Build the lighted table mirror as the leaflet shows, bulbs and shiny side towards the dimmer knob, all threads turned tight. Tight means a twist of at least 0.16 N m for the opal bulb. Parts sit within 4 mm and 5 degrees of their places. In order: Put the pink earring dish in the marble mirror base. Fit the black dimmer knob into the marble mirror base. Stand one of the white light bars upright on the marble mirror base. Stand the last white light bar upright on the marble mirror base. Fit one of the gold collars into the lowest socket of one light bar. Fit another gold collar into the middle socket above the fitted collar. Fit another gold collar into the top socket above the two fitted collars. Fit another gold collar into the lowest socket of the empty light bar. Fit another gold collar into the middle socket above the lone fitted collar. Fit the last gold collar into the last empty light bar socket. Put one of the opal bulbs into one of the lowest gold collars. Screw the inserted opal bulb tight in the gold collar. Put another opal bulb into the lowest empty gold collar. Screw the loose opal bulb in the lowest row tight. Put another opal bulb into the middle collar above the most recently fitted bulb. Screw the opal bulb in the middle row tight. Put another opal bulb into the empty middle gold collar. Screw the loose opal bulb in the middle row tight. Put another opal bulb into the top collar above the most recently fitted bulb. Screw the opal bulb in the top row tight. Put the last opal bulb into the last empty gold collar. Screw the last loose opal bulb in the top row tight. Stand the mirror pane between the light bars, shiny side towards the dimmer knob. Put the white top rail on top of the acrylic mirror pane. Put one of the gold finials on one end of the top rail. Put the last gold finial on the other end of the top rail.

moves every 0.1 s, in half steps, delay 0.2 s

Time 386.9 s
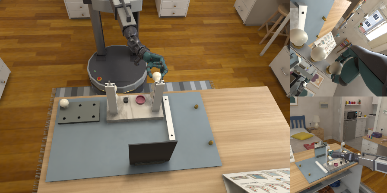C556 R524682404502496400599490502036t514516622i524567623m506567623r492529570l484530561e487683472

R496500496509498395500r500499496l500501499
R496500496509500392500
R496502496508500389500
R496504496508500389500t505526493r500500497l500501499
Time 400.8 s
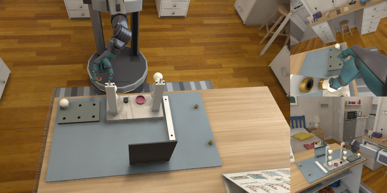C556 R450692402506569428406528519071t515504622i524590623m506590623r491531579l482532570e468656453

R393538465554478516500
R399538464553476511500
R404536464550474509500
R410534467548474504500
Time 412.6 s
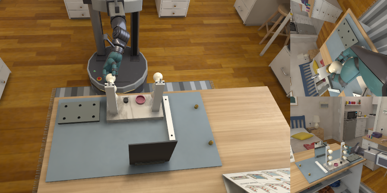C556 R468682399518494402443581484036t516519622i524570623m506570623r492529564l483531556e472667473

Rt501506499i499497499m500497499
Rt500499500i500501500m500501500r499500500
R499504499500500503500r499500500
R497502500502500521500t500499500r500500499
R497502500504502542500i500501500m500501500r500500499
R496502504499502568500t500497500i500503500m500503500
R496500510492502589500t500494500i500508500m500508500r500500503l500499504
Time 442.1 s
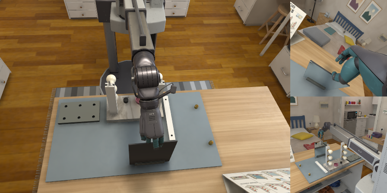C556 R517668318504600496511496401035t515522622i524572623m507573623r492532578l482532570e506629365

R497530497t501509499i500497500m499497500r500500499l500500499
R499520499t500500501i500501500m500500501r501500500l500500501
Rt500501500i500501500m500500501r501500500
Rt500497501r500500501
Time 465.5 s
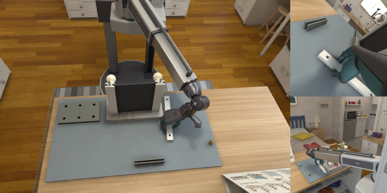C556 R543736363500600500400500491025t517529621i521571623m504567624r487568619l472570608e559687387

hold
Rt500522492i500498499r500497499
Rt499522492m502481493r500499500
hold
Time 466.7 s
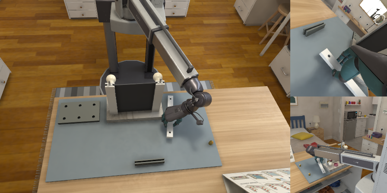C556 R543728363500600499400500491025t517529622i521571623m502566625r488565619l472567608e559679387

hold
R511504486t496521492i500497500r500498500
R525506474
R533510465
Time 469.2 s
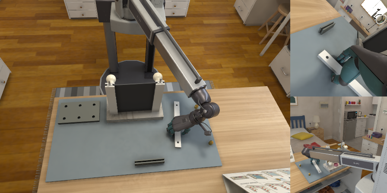C556 R553736354500600500400500491056t515514621i521585623m504586622r487580619l472581606e568687378

R498494531500510500500i500498500
R498496542503514500500i500497500
R500504547503516500500i500497500
R498510542500514500500
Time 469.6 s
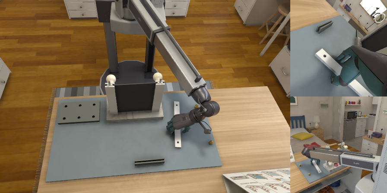C556 R553735359500600499400500496054t515514621i521584623m504581623r487581619l472583606e568686382

R497512535500510500500
R499510521503506500500i500499500
hold
hold
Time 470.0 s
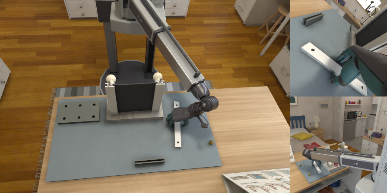C556 R552737368500600500400500505053t515514621i521582623m504581623r487581619l472583606e568687387

R499504499500500500500t499500501
Rt499499501i500498500r500499500l500499500
Rt499502500i500494500m500496500r500495500l500496501
Rt499504500i500494500m500495500
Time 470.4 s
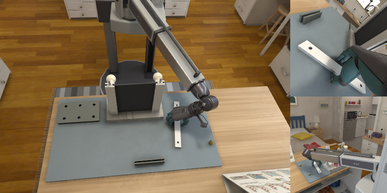C556 R552736368500600500400500506052t516514622i521581623m504581623r487581619l472583606e568687387

Ri500495500r500495500
Ri500496500m500496500r500495500l500496501
Rt499504500i500496500m500496500r500495500l500495501
Rt499504500i500496500m500496500r500495500l501495501
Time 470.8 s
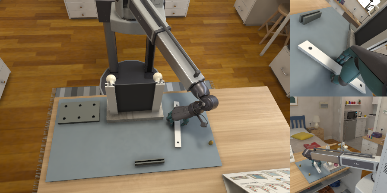C556 R553736368500600500400500506045t516515622i521575623m504576623r487576619l472579607e568687387

Rt499505500i500496500m500496500r500495500l501494500
Rt499506499i500497500m500496500r500495500
Ri500496500m500496500r500495500l500496500
Rt499507499i500496500m500496500r500495500l500494500
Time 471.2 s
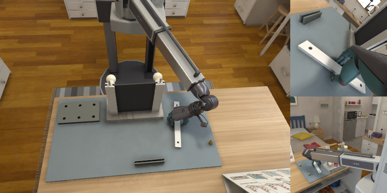C556 R553736368500600500400500506040t516516622i521570623m504571623r487569619l473572608e568687387

Rt499506500i500496500m500496500r500495500l500494500
Ri500496500m500496500r500495500l500495500
Rt499506500i500496500m500496500r501500500l500496500
Rt499504500i500496500m500496501r500501500l500496500
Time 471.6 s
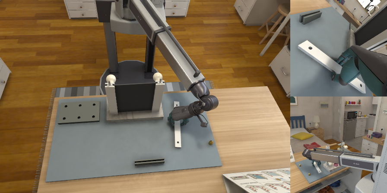C556 R553736368500600500400500506031t516520622i521565623m504566623r487563620l473565608e568687387

Rt499502499i500495499m500496500l500496500
Ri500501500m500495500l500496500
Rt500508499i500499500m500499499r500499500
Rt501516497i500495499m500498499r500498499
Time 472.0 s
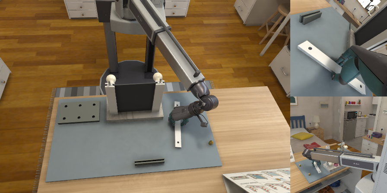C556 R552736368500600500400500506028t515519622i521562623m504562623r487564620l472560608e568687387

Rt502522495i500490498m500496498r500497499
Rt502522494i500489497m500494498
Rt502522494m500493497
Rl500499500
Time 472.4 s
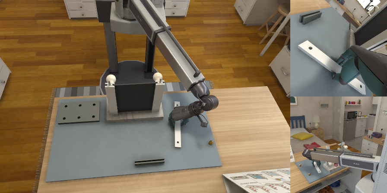C556 R553736368500600500400500506025t515522622i521562623m504562623r487562619l472558608e568687387

Rm500494498
hold
R497504497
R497488497
R497464497
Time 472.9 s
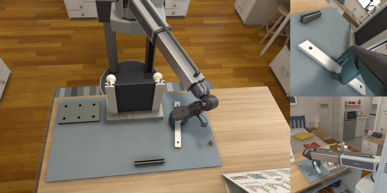C556 R553736368500600500400500506025t515522622i522562623m504562623r487562619l472557608e568687387

R499434499501498499500
R499410501503496494500
R494394506505490489500
R492388509509482481500
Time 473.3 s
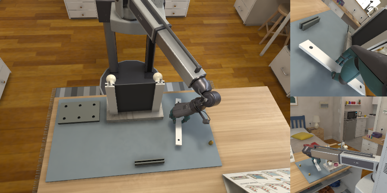C556 R552723368502600501400502504025t516522622i522562623m504562623r487562619l472557608e567674387

R490386510511474474500
R489388512509470473500
R486388515509468476500
R482388513509468479500t500521494i499488497m501493497
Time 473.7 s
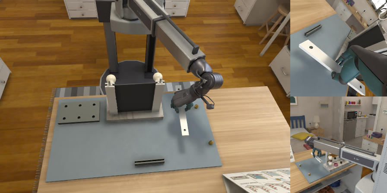C556 R551697371518598510403519487025t516522622i522562623m504562623r487562619l472557608e557649391

R476390513507464481500
R469392515504462482500
R455398518501454484500
R441406519497444486500
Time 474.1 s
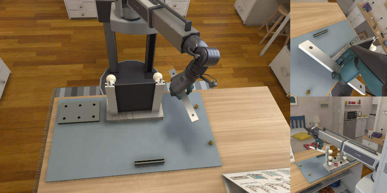C556 R547672376528594521413534464025t516522622i522562623m504562623r487562619l472557608e545625395

R424422516491434489500
R408442515486428495500
R403462512479426499500
R401476508472426501500
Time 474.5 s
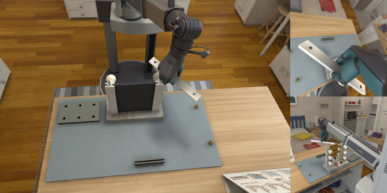C556 R531654380523593528443536426025t516522622i522562623m504562623r487562619l472557608e525610405

R403482507468428505500
R404484505466434509500
R415488505469446512500
R429494505475458512500
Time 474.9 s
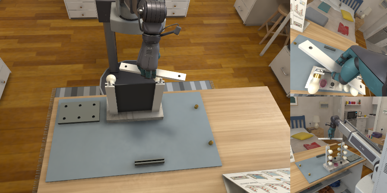C556 R510649381508599514490515402025t516522622i521562623m504562623r487562619l472557608e501610419

R455514501483474509500
R479534499492488506500
R493538499
R497534497
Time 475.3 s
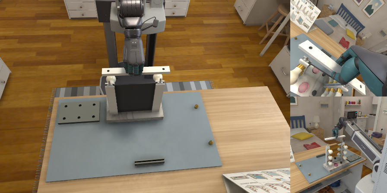C556 R499651382500600501511501401025t516522622i521562623m504562623r487562619l472557608e491615426

R499530499
R499524499
R500516497
hold
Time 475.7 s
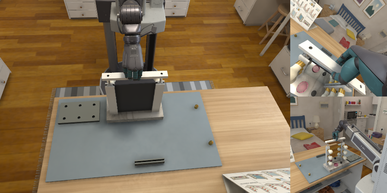C556 R499657382500600501511501401025t516522622i521562623m504562623r487562619l472557608e491620426

hold
hold
R499508499
R499516499500498500500
R499518499
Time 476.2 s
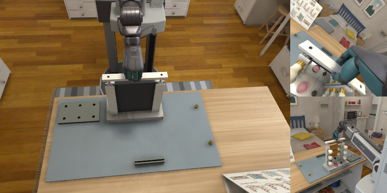C556 R499659382500600501511501401025t516522622i521562623m504562623r487562619l472557608e491621426

R499516499
R499514499501500499500
R499512499
R499510499
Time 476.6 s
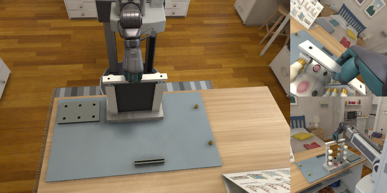C556 R499662382500600501512501401025t516522622i521562623m504562623r487562619l472557608e490623427

R500510497
hold
R497504497
hold
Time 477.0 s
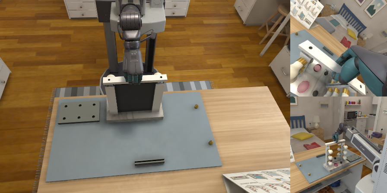C556 R499663382500600501512501401025t516522622i521562623m504562623r487562619l472557608e490624427

hold
R500512497
R499522499
R497526497
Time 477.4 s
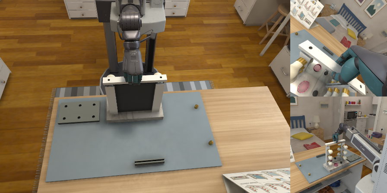C556 R499664382500600501512501401025t516522622i521562623m504562623r487562619l472557608e490625427

R497524497
R499516499
R499508499
hold
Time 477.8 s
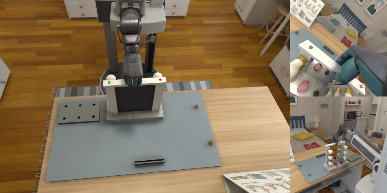C556 R499668382500600501512501401025t516522622i521562623m504562623r487562619l472557608e490629427

hold
Rt501511498i499494499m500496499r500499500
Rt500501500i500501500m500501500r500501500
Rt500499500l500501500
R499504499500498500500m500501500r500501500
Rt500500499i500501500m500501500r500501500l500502500
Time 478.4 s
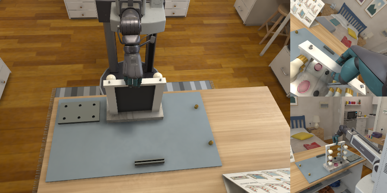C556 R499669382500600501512501401027t516521623i521563623m504563623r487563619l472557608e490629427

R498504496500500500500t500499500i500501500m500501500r500502500l500502500
Rt500496500i500505500m500505500r500506500l499507500
Rt500494500i500511500m500511500r500511500l500512500
R499502499i500511500m500511500r500511500l499514500
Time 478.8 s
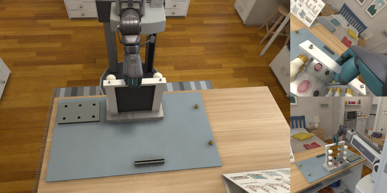C556 R499669382500600501513501401030t516519622i521564623m504564623r487565619l472560608e490629427

Rt499499500l500513499
R499500499t499502500l501508499
R499484499t499501500i500503500m500503500r500503500l501506499
R500468497t500501500
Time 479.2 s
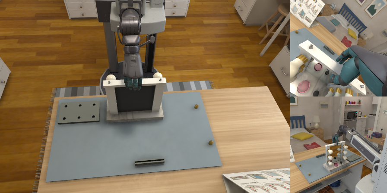C556 R499669382500600501513501401046t515515622i521576623m504576623r487576619l472576608e490629427

R498462496t500501500
R498466496
R500482497
hold
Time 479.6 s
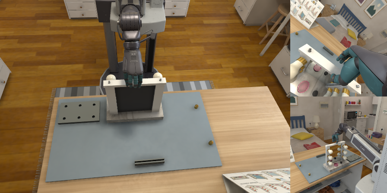C556 R499661382500600501513501401047t515516622i522578623m504578623r487578619l472580607e490622427

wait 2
Rt500499500i500501500
Rt500494501i500508500m500504500r500495499l500499500
Rt500484501i501517498m501513500r501481495l502487500
Rt500478500i502521496m501521500r502464479l505469492
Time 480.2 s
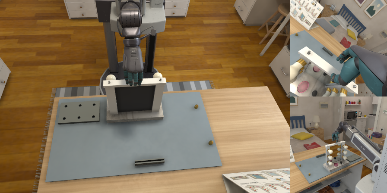C556 R499660382500600501513501401050t515515622i522580623m504579623r487578619l472580607e490622427

Rt500480499i502517496m502522499r504461466l508459475
Rr503473466l507469470
Rr501489479l504484473
Rm500502500r501497491l502495485
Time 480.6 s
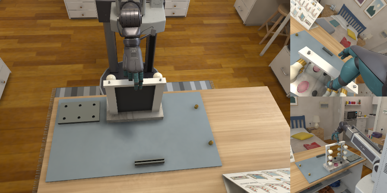C556 R499660382500600501513501401093t515492623i524602619m506603623r491534587l479538587e490622427

Rl502499494
R508500488499498501500t500503500i500498501m500495500l502499497
R526498475499496501500t500507500i500494502m500492500r500500499
R547496459496492502500t500510500i500491503m500489500
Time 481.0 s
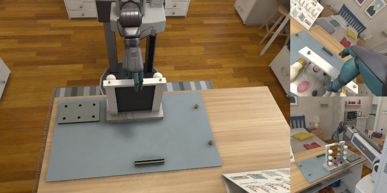C556 R500660382500600501513501401093t515491622i524603619m506604623r492532579l481533572e491621426

R569494442493488502500t500510499i500491502m500489500
R585500431493488502500t500510500i500491502m500489500
R594514430493488502500t500511500i500491501m500489500
R599530437494488500500t500510500i500491501m500489500
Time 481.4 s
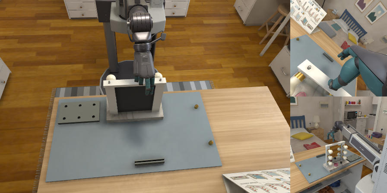C556 R514658370498600497521497402073t515503622i524592622m506590623r491532578l481532571e502621416

R598548447497488500500t500508500m500495500
R596564456500488500500t500506500i500495500m500495500
R595572464501490499500t500505500
R594576468501492499500t500499500i500497500
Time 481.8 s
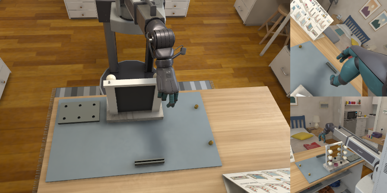C556 R535668359497600495530496405053t515514622i524583623m506581623r491532578l481532571e519628405

R593580472501492499500t500499500i500497500
R593582475501492499500t500501500i500497500
R591582476503492497500t500504500m500497500r500500499l501500499
R590582475503492497500t500500499m500499500r500499500l501500500
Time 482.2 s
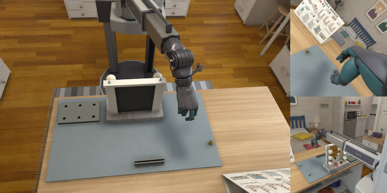C556 R556684353497600496535498407049t515515622i524579623m506578623r491532578l481532571e535642397

R590582475503494497500t500501500i500499500r500499500
R590580475503494497500m500501500r499500500
R591580474503494497500m500501500
R587580475501494499500
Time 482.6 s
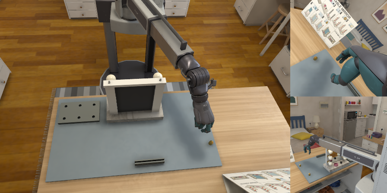C556 R576701348498600499540499408046t515517622i524578623m506577623r491531578l482532571e551656390

R579582478501496499500
R556574484500496497500
R528562491r501500499
R507548496
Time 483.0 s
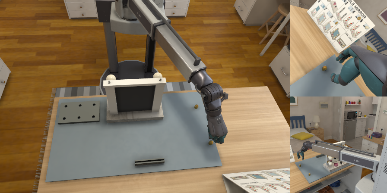C556 R593717343499600500544500410046t515517622i524578623m506578623r491531578l481532571e566670384

R500536497
R499526499
Rl500501500
hold
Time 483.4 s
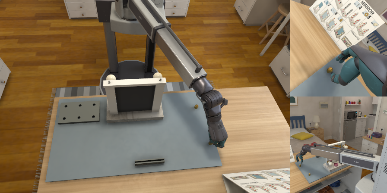C556 R594725343500600499544500410046t515517622i524578623m506578623r492532578l482532571e567677384

hold
hold
R497526497503500500500t500502500i500498500m500498500
R499548499t500505500i500495500m500495500
R500554497t500508500i500492500m500492500
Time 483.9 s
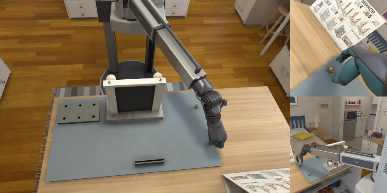C556 R594726343500600500544500410046t515517622i524577623m506578623r492532578l481532571e566679384

R499548499t500510500i500490500m500490500
R499528499t500511500i500489500m500489500
Rt500510500i500494500m500495500
R499504499t500504500i500495500m500495500
